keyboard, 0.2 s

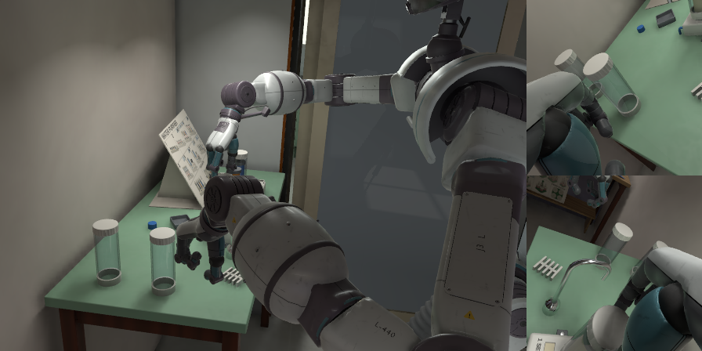R -95 460 1230, 2 100 -1, -49 0 -87, 31, tips 21 22 153, 21 94 154, 9 54 84. L -105 529 809, 0 100 0, 74 0 -67, 18, tips 24 -31 133, 25 -86 136, 9 -54 93. Base. Camera 663, 2 34 94, 100 -6 0

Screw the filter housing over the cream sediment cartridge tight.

R> e15 x15 middle 0 0 -2
